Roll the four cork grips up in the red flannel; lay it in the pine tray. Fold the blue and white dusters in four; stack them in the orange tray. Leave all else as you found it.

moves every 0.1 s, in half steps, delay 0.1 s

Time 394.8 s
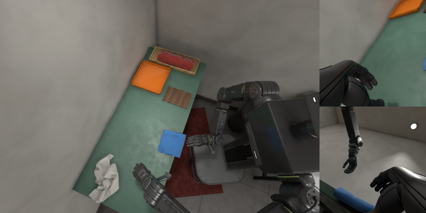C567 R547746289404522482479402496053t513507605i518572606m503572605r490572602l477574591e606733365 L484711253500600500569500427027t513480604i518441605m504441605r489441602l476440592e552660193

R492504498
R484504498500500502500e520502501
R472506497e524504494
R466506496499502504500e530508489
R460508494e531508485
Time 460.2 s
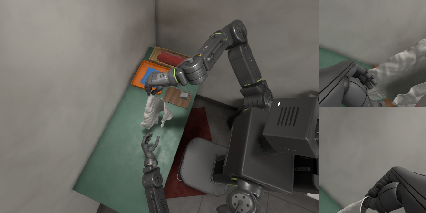C567 R493641323463592490408466519000t512532605i517541605m504540606r490539603l477540592e577626380 L496697293551517584586483452030t513482605i517440605m503439605r490439602l477437592e519684174

L515506532
L506504516
hold
hold
hold
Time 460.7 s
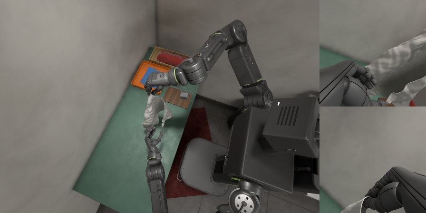C567 R493641323463592490408466519000t512532605i517541605m504540606r490539603l477540592e577626380 L500697299551517584586483451030t513482605i517440605m503439605r490439602l477437592e514680178

hold
hold
hold
hold
L498504500t500502500i500498500m500498500r500498500l500498500
L506504501500498500500t500504500i500496500m500496500r500496500l500497500e501510502
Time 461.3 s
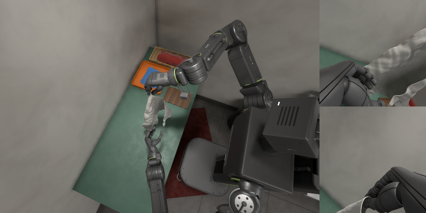C567 R493641323463592490408466519000t512532605i517541605m504540606r490539603l477540592e577626380 L500697299551517584586483452030t513482605i517439605m503439605r490439602l477437592e514680178

L515506506t500503500m500497500
L519506507500494500500
L521506514500492500500
L518504517500492498500
L518504527
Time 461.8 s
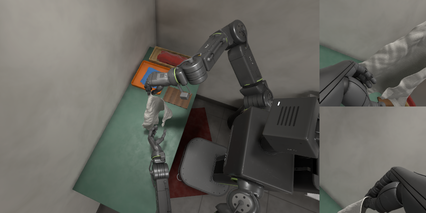C567 R493641323463592490408466519000t512532605i517541605m504540606r490539603l477540592e577626380 L504698301549518586587483454037t512485605i517436605m503436605r490435602l476434592e516686179

L515502532
L516504537
L515504539
L513504532
L510504525
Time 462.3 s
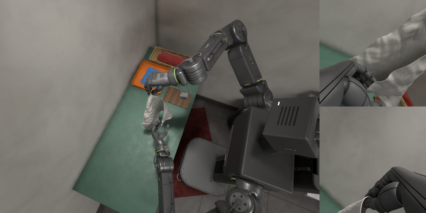C567 R493641323463592490408466519000t512532605i517541605m504540606r490539603l477540592e577626380 L507698308547517586588482455037t512485605i517436605m503436605r490435602l476434592e516696184

L504504516
hold
L498502501
hold
hold
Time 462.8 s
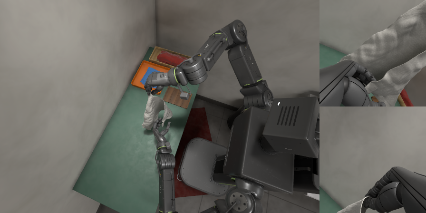C567 R493641323463592490408466519000t512532605i517541605m504540606r490539603l477540592e577626379 L508698311547517586588482455037t512485605i517436605m503436605r490435602l476434592e516699188

hold
Lt500495500i500504500m500504500r500504500l500503500
L497502497t500494500i500505500m500505500r500505500l500505500
L495502497t500494500i500505500m500505500r500505500
L493500496500498500500t500495500i500505500m500505500r500506500l500505500
L493500496t500495500i500505500m500505500r500506500l500505500
L493498496t500496500i500505500m500505500r500506500l501505500
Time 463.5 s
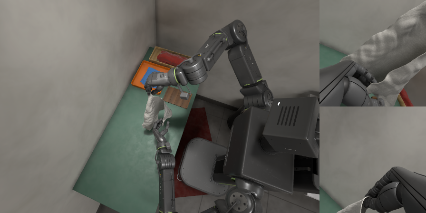C567 R493641323463592490408466519000t512532605i517541605m504540606r490539603l477540592e577626379 L508697311547517587588482456024t513478605i517442605m503442605r490442602l476440592e516698188

Lt500496500i500506500m500505500r500506500l501505500
L495500497500500502500t500495500i500506500m500505500r500506500l500505500
L495500497t500495500i500506500m500505500r500506500l500505500
L495500497t500495500i500506500m500505500r500506500l500505500
Lt500495500i500506500m500506500r500506500l500505500
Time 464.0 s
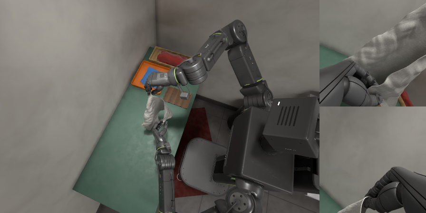C567 R493641323463592490408466519000t512532605i517541605m504540606r490539603l477540592e577626380 L508697310546518587588483456009t513471605i517450606m504450606r490451603l477448592e516698188

Lt500495500i500506500m500506500r500506499l500505500
Lt500494500i500507499m500506500r500506499l500506500
Lt500494499i500507498m500506499r500505500l500506500
Lt500491499m500506499l500506500
Lt500488496i499506498m500503498
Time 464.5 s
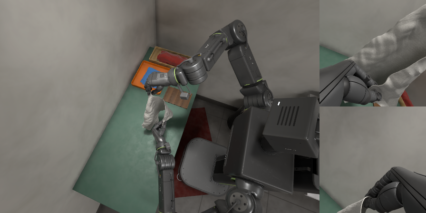C567 R493641323463592490408466519000t512532605i517541605m504540606r490539603l477540592e577626380 L507696310546518587588483456000t513468606i518457606m503458606r490460602l476457592e515698187

Lt501479492i499511496m501505497
Lt502471488i498516493m501509495
Lt502472489m501509496
hold
hold
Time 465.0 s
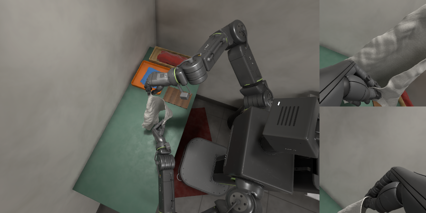C567 R493641323463592490408466519000t512532605i517541605m504540606r490539603l477540592e577626380 L507696310546518587588483456000t514465606i519457606m503461605r490462602l476460592e515698187

hold
hold
hold
B499500501
B497497510
B492493525
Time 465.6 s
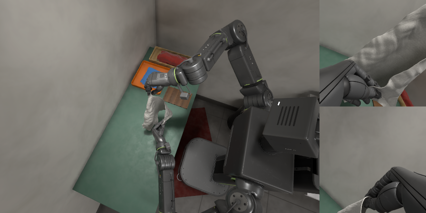C567 R493641323463592490408466519000t512532605i517541605m504540606r490539603l477540592e577626379 L507696310546518587588483456000t514464606i519457606m505460606r490462602l476460592e516698187

B486488542
B480485555
B476482566
B475479572
B475479574
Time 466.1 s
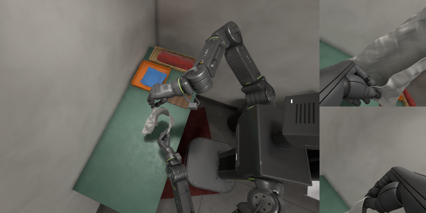C567 R497640306465592483406465503000t512532605i517541605m504540606r490539603l477540592e567625375 L513696295530518594595484473000t514465606i519457606m505460606r490462602l476460592e538697176

B476480570
B479483562
B483486550
R477508519499500498500 B488491535
B494495518
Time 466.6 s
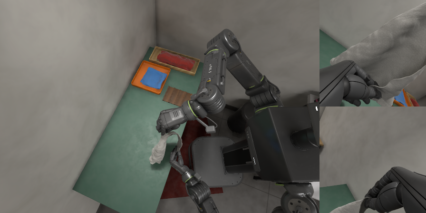C567 R506640282469592477408465482000t512532605i517541605m504540606r490539603l477540592e556627368 L523695276508517598599484494000t514465606i519457606m505460606r490462602l476460592e572697169

L480510505
R496500491
hold
hold
L496504501
